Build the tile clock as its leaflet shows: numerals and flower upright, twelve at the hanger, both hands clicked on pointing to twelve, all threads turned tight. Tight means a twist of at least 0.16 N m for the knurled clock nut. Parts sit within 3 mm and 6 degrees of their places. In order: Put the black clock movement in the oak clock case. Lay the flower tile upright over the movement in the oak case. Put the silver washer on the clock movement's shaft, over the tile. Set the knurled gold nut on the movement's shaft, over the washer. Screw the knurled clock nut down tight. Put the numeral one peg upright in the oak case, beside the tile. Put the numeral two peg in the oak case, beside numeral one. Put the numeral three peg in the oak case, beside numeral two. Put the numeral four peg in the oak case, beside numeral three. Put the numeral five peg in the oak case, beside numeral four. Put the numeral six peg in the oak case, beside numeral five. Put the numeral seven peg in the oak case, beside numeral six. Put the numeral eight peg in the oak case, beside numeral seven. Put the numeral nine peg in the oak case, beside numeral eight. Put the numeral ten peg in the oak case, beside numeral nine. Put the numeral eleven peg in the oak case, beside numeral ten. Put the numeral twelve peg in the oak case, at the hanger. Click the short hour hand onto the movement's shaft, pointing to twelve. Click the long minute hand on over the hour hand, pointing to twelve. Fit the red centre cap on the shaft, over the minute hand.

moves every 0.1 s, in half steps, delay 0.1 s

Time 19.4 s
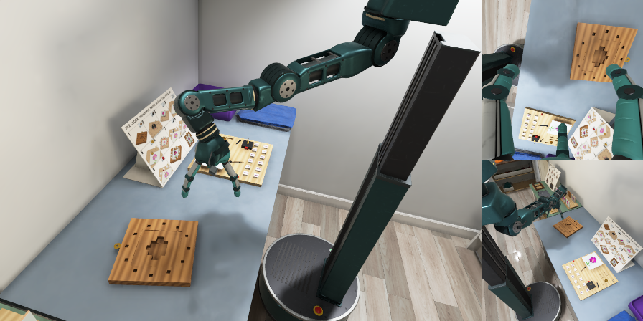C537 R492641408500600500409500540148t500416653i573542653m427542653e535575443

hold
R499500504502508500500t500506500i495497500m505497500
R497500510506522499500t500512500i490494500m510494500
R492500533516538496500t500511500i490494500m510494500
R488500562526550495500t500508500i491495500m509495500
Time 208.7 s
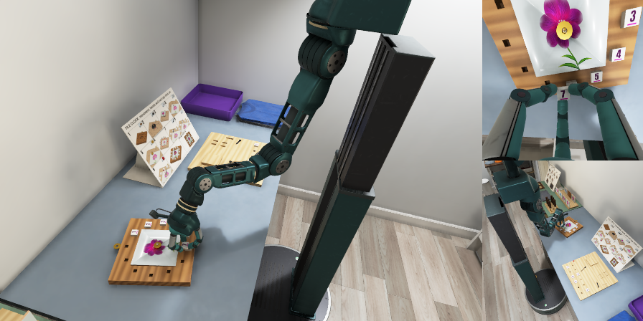C537 R473698389501600501561499579021t500481653i517510652m485509652e539638437

R496518486i490490494m507495496
R498506498t500509496i492491495m505496497
Rt500508497i493492497m503497499
R500500502500498500500i493492497m503497499
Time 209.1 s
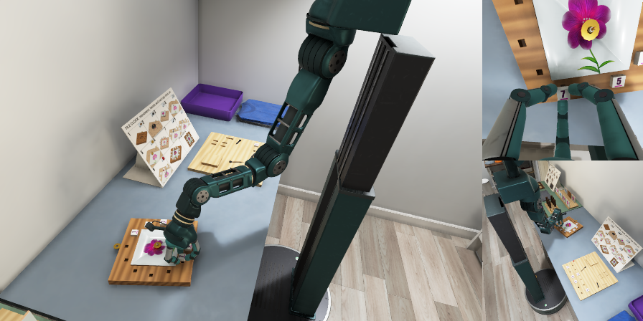C537 R472701386500600500561500579021t500481653i517510652m485509652e538637436

R500500500t500509496i492492496m504497498
Ri492492495m504497498
Ri492492495m504497498
R500502500500498500500i492492495m504497498
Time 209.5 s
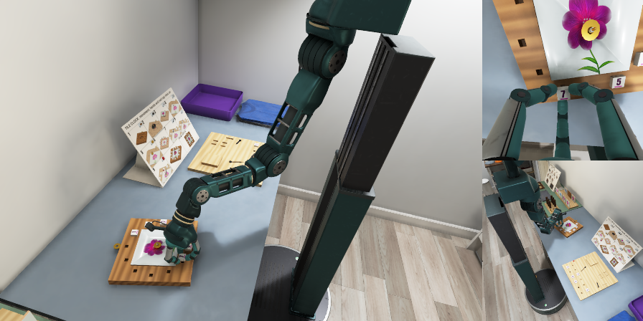C537 R472701386500600500560500580021t500481653i517510652m484509652e538637436

R500506500498496502500t500508497i492492496m504497498
R500512500i492492496m504497498
R502514500500498500500i492492495m504497498
R500508500t500509496i492492495m504497498
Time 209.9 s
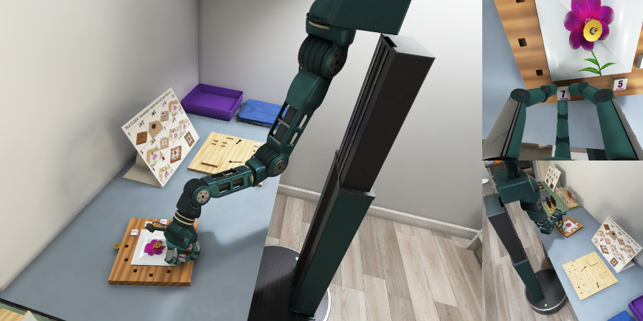C537 R472703386499600500559501581021t500481653i517510652m484509652e538637436

Ri492492495m504497498
Ri493492496m504497498
Rt500508497i493492496
R500502500i493492496
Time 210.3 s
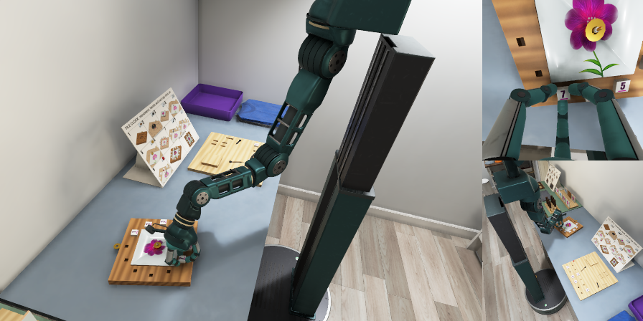C537 R472704386500600500558500581021t500481653i517510652m484509652e538637436

R500508500i493492495m504497498
R500512500t500509496i493492496m504497498
R500508500i493492496m503497498
Rt500508497i492492496m504497498
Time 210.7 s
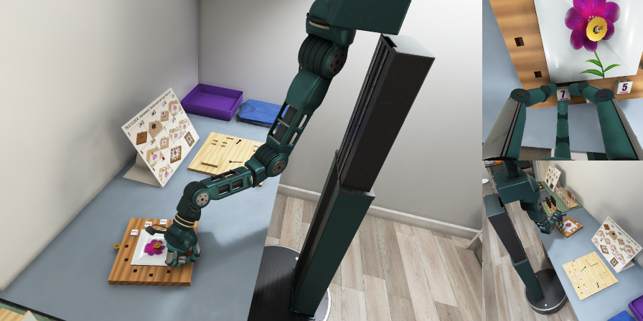C537 R472705386500600500558500581021t500481653i517510652m484509652e538637435

Ri492492496
Rt501509496i491491495m505496498
Rt500507497i493493496m504497498
Rt500502499i498498499m501499499
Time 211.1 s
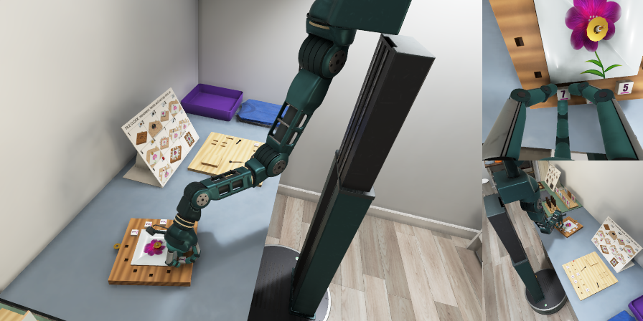C537 R472705386499600500558501581021t500481653i517510652m485509652e538637435

R500500500t500499500i501500500m499500500
R500498500t500499500i501501500m499501500
Rt500498500i501501500m498501500
R498498500t500497500i502501500m498501500
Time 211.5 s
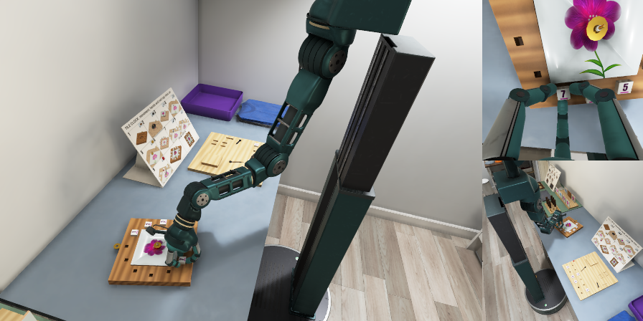C537 R472705386500600500558500581025t500479653i519511653m483510652e538637436

R498494500t500493500i505503500m495503500
R499474504500502500500t500493500m495503500
R502458518t500494500i502501500
R507458560500506498500t500499500
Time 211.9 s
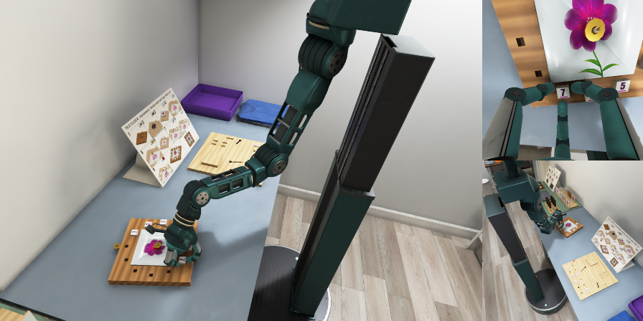C537 R472701387499600500559500581036t500473653i523513653m479512652e539638437

R515468601500512498500t500501500
R526482626502514498500
R535494633502514500500t500501500
R543502632502514500500
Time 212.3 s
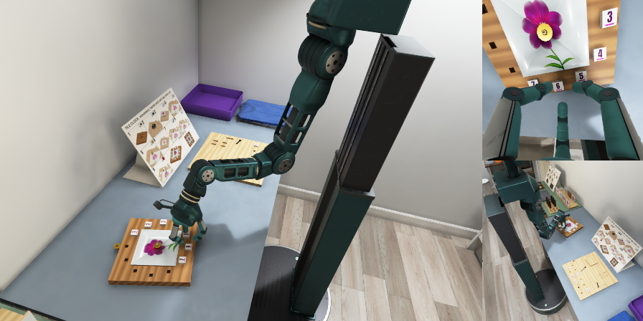C537 R476695409500600500566500575036t500473653i523513653m478513652e551642448

R550502627502514500500
R556502624502512500500
R562502623502512498500
R568502623502512498500
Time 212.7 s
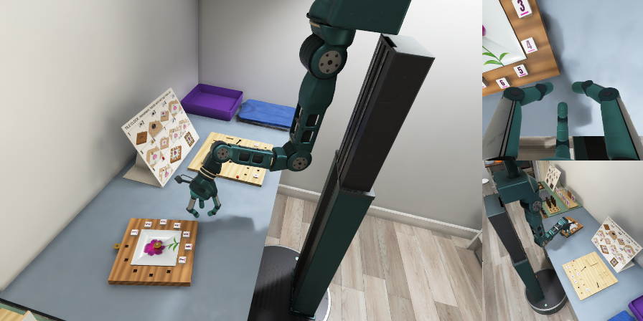C537 R488695436500600500573500569036t500473652i523513653m477513652e568642452

R571502618502512500500
R577502613502512500500
R580502611502512498500
R582502611502510498500
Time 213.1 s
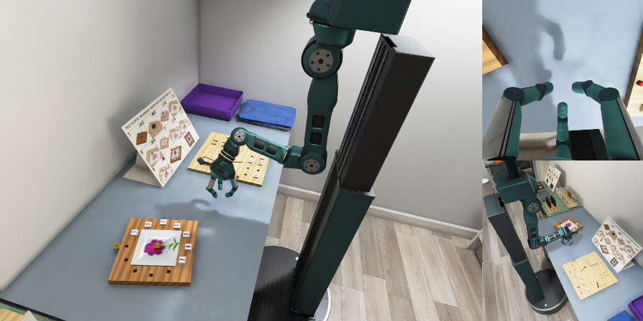C537 R504695462500600499579501561036t500473652i523513653m477513652e577641443

R584502608502510498500
R588504606502510498500
R589508604502510498500
R586516596502508498500
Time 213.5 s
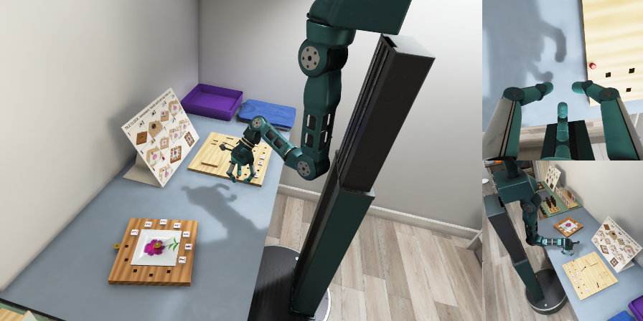C537 R523696485499600499583501555036t500474652i523513653m477513652e569641439

R577524583502508498500
R553534556
R530540529501502496500
R512540513
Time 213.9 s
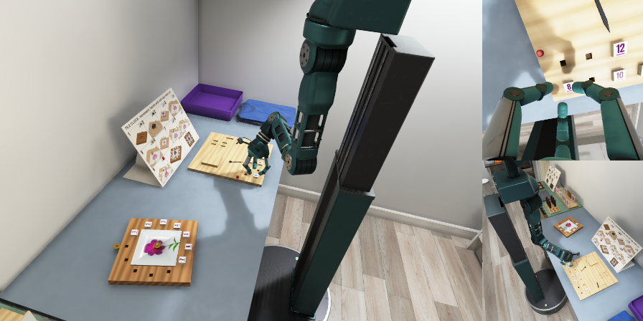C537 R537701500499600499586501551036t500474652i523513653m477513652e564642445

R502534504
R500520502
hold
R500502500
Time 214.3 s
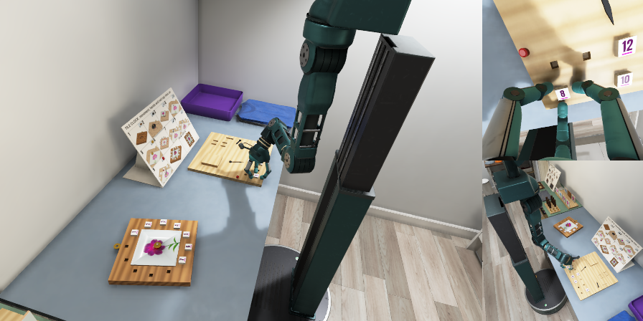C537 R537707501501600500586500551036t500474652i522513652m477513652e564642445

hold
Rt500503500i498499500m502499500
Rt500505500i496498500m504498500
Rt500505500
Rt500505500i496498500m504498500
Rt500505500i496498500m504498500
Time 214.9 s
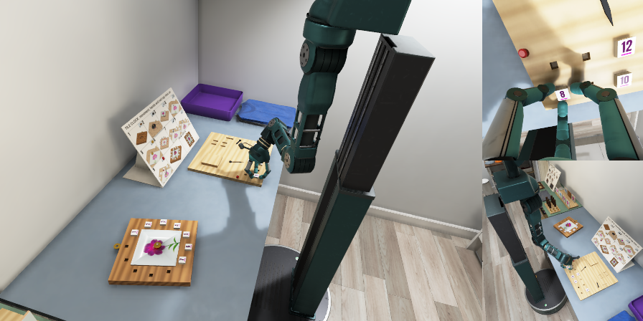C537 R537707501500600500586500551028t500478653i519511652m481511652e564642445

Rt500503500i496498500m504498500
Rt500500499i496497500m499500500
Rt500504498i496498498m504498498
Rt500508497i493496496m508495496
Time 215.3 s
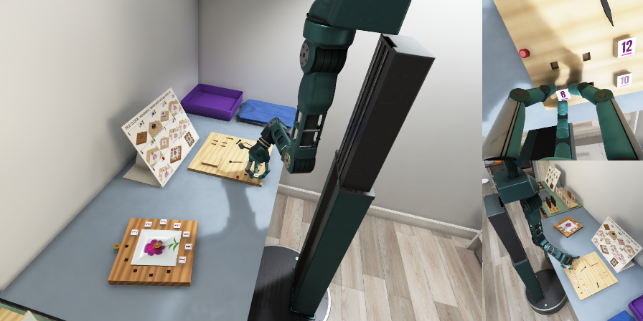C537 R537707501500600500586500551024t500479653i516509653m482510653e564642445

Rt500511496i490494494m511493494
hold
Rm510494495
hold
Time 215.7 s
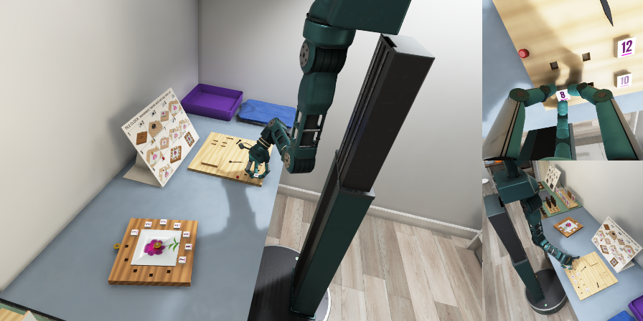C537 R537707501500600500586500551021t500480652i515509652m483510652e564642445

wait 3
R500478496
R493454489500500500500
R463448464500498500500
R434456436500496500500
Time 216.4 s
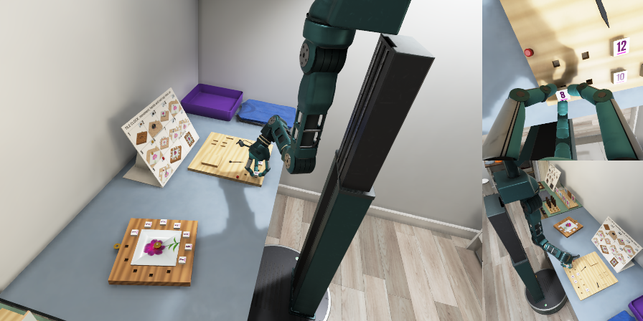C537 R536701499500600500586500551021t500480652i515509652m483510652e565642442

R415472416500496502500i492495496m509493495
R408486405500496502500i492495496m509493495
R407496399500494502500i492494496m509493495
R409500398498494502500m509493495
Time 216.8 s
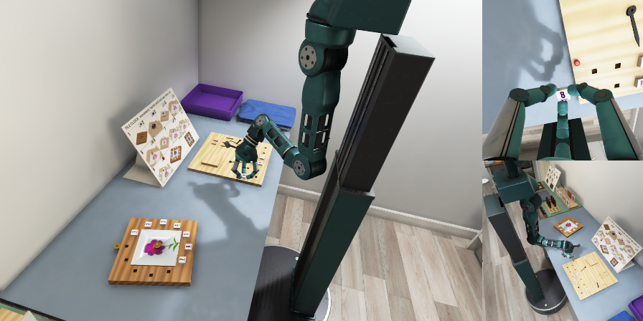C537 R517696480501600501584499554021t500480652i515509652m483510652e575641440

R411500398498494502500i492494496m509493495
R410500394499494504500i492494496m509493495
R412500392499494504500i492494496m509493495
R416500390498494502500i492494496m509493496
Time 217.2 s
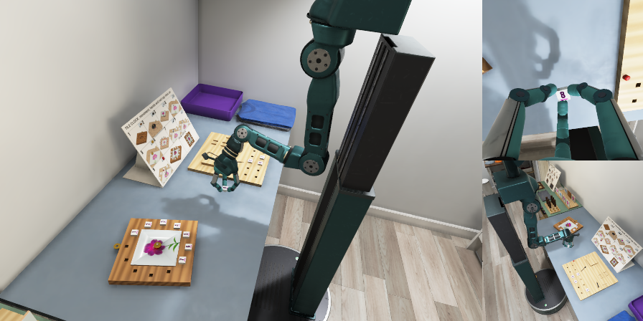C537 R498696458501600501581499558021t500480652i515509652m483510652e574642449

R419500387498494502500i492494496m509492496
R423500383496492502500i492494496m509492495
R429500380498492502500i492494496m509492495
R435500379498492502500i492494496m509492495
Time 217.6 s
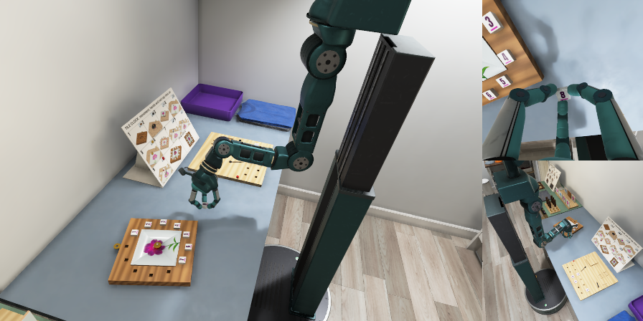C537 R481696433500600501578499562021t500480652i515509652m483510652e557642451

R440500376498492500500i492494496m509492495
R446500374498492500500i492494496m509492495
R453498369498492502500i492494496m509492495
R462500370498492502500i492494496m509492495
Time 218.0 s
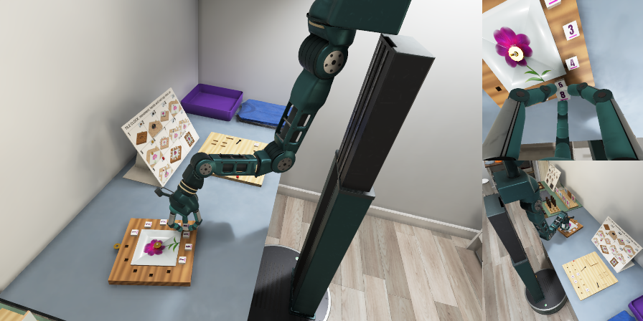C537 R468696405500600501574499567021t500480652i516509652m484510652e540639441

R473506376498492500500i492494496m509492495
R482512387498492500500i492494496m509492495
R490522423498494502500i492494496m509492495
R495526458i492494496m509492495
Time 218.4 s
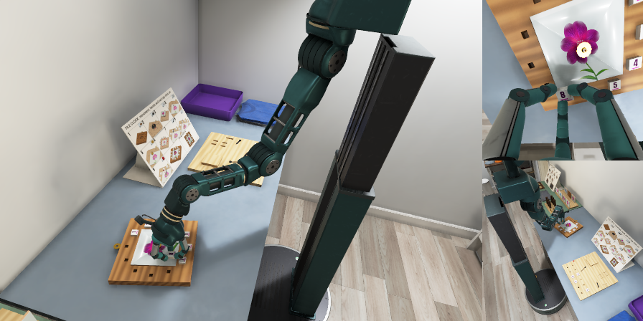C537 R463698380500600501570499571021t500480652i516509652m484510652e529632428

R498518486i492494496m509491495
R500506498i492494496m509491495
Ri492494496m509491495
Ri492494496m509491495
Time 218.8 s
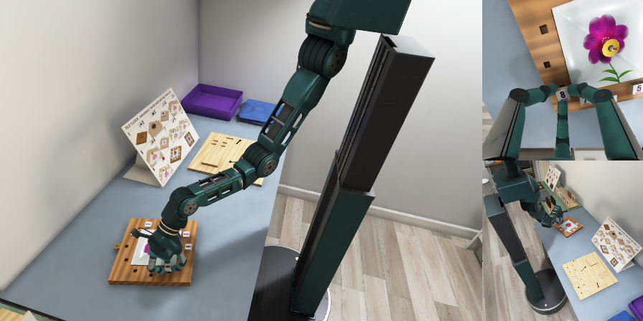C537 R463701377500600500570500572021t500480652i516509652m484510652e528631427

Ri492494496m508491495
R498504500500498500500i492494496m508491495
R498510500i493494496m509491495
R498514500i493494496m509491495
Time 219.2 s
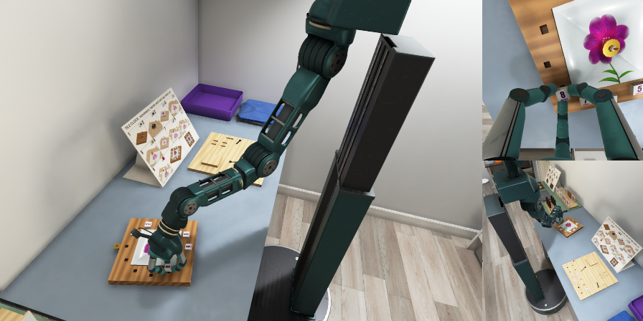C537 R463702377500600500569500572021t500480652i516509652m484510652e528631427

R500518500i493494496m508491495
Ri493494496m508491495
R500504500i493494496m508491495
Ri493494496m508491495
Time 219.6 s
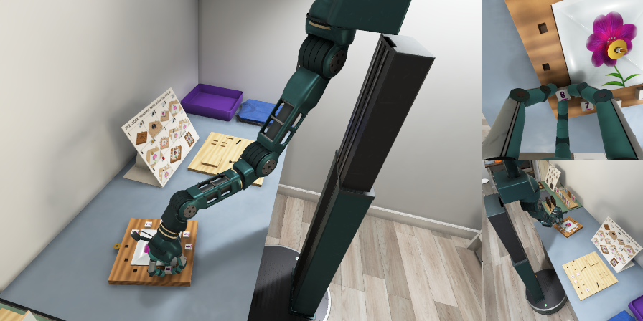C537 R463704376500600500569500572021t500480652i516509652m484510652e527631426

Ri493494496m508491495
Rt500507497i495496497m506493496
Rt500502499i498498499m502498499
R500498500t500499500i501500500m499500500
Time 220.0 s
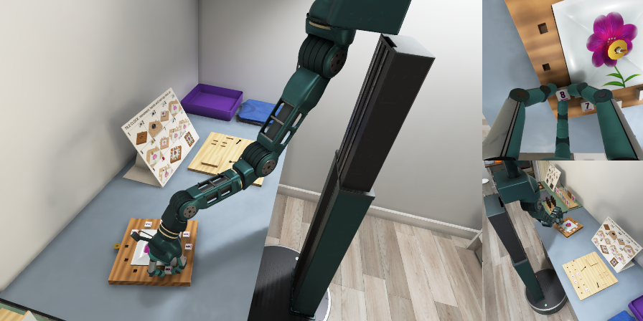C537 R463705376500600500569500572022t500480653i516509652m483510652e527631426

Rt500499500m499501500
R500498500t500498500i502501500m499501500
R500496500t500498500i502501500m498501500
R500494502t500496500i505503500m496502500
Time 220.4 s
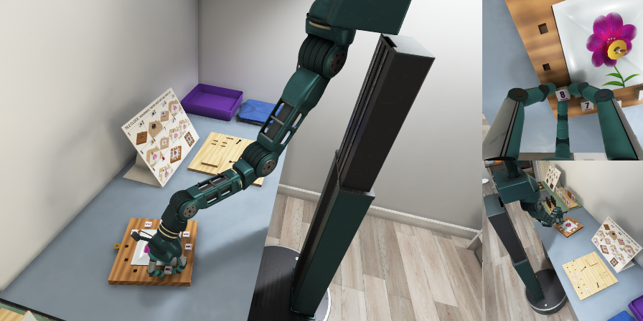C537 R463704376500600500569500572026t500477653i517510652m482511652e527631426

R502478504
R502460514
R509458553500502498500i502501500m498501500
R518466595500504498500
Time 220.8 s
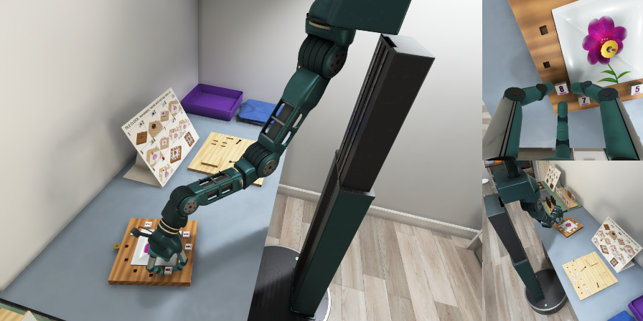C537 R463698379499600500569500572034t500474653i522513652m478513652e531634431

R525480618500506498500
R528494628500506498500
R532500629500504500500
R536502627502504500500
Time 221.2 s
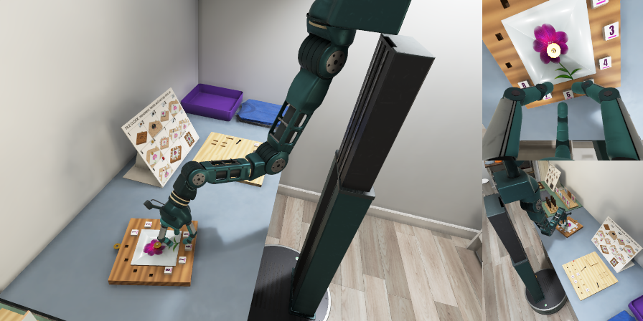C537 R469694405500600499572501569036t500474653i523513652m477513652e544640445

R540502624502506500500
R544502624502506498500
R548502623502506498500
R549502621502506500500
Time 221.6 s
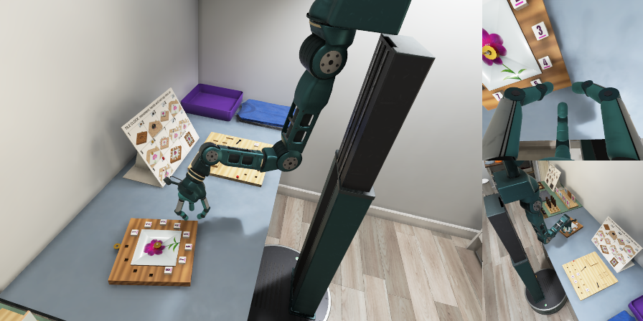C537 R478694432500600499575500566036t500474653i523513652m477513652e558643451

R553502618502506500500
R557502618
R559502618502504498500
R561500617502506498500
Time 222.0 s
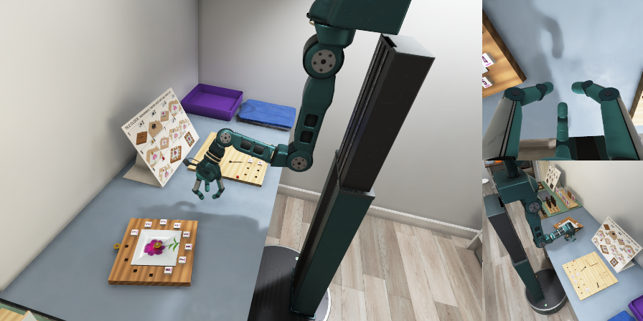C537 R490695458500600499577501563036t500474653i523513652m477513652e567643450

R565502615502506498500
R566502613502506498500
R568502612
R570500612502504498500
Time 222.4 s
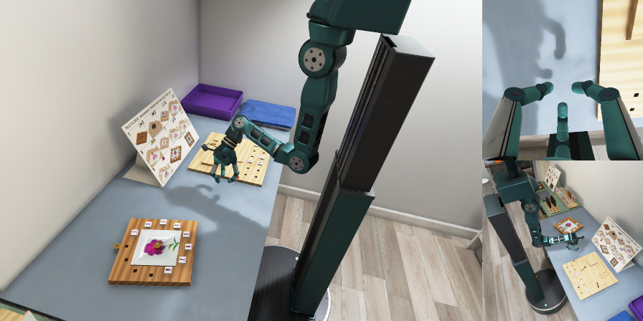C537 R504694483500600499580501560036t500474653i523513652m477513652e565643449

R574502610502506498500
R576502607502506498500
R580500607504504498500
R580500607504506498500
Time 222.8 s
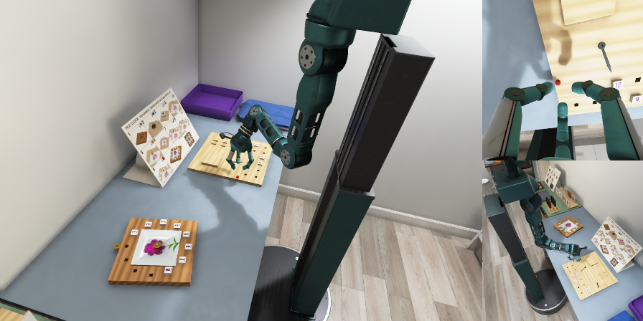C537 R521695506499600499582501557036t500474653i523513652m477513652e561642458

R582502605506510497500
R583508601508512497500
R578518591504506498500
R566530578496498499500
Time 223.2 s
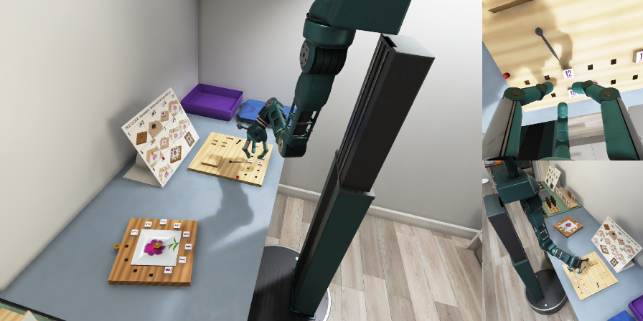C537 R539696528500600502586499551036t500474653i523513652m477513652e561640472

R543538551494496499500
R519538524498498498500
R507538507
R502532500
